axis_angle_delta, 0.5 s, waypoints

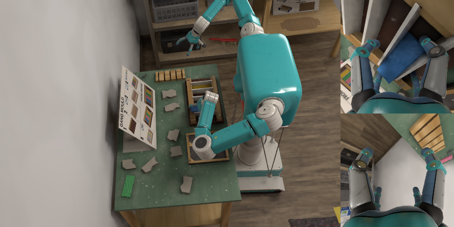R 399 -414 142, 43 -16 -89, 90 8 42, 123, tips 0 -68 124, 68 0 124, 0 68 123, -68 0 124. L 337 -3 32, 24 -35 -91, -96 7 -28, 114, tips 0 64 123, 54 0 124, 0 -64 123, -54 0 125. Base. Camera 348 1031 1509, 9 -56 -82, -99 -1 -11

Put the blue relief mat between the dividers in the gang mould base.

right position: 0.0 0.0 0.0; gripper: 12.2; index: 0.0 0.0 0.0; middle: 0.0 0.0 0.0; ring: 0.1 0.0 0.1
left position: 0.0 0.0 -0.3; rotation: 0.95 -0.10 0.30 8.7; gripper: 10.0; thumb: 0.0 -0.7 0.1; index: 0.0 0.0 0.0; middle: 0.1 1.0 0.2; ring: 0.0 0.1 0.0
base: 0.0 0.0 0.0
